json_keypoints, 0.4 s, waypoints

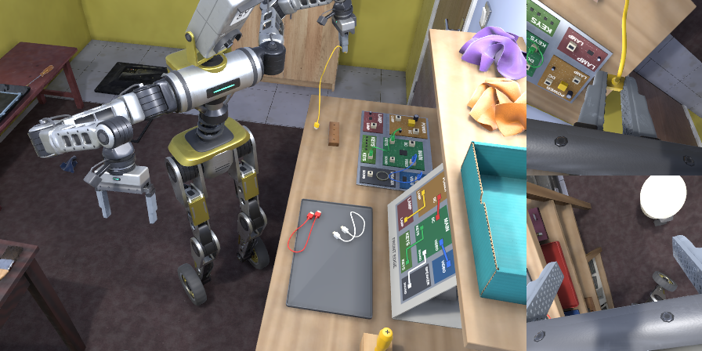R 397 -433 341, 27 -16 -95, -73 -68 -9, 110. L 67 536 323, 8 13 -99, -93 37 -2, 16. Base. Camera 1157 -567 1167, -59 40 -70, 57 82 0
{"right": {"points": [364.6, -414.2, 454.8, 444.1, -389.3, 346.6, 349.2, -477.4, 334.8]}, "left": {"points": [57.7, 520.6, 441.2, 50.2, 542.5, 322.1, 83.4, 529.1, 323.0]}, "base": [0.0, 0.0, 0.000]}

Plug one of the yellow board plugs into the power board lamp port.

{"right": {"points": [364.6, -413.9, 454.7, 444.0, -389.1, 346.5, 349.2, -477.2, 334.8]}, "left": {"points": [59.8, 535.1, 427.1, 61.9, 558.0, 308.9, 81.5, 554.6, 310.3]}}
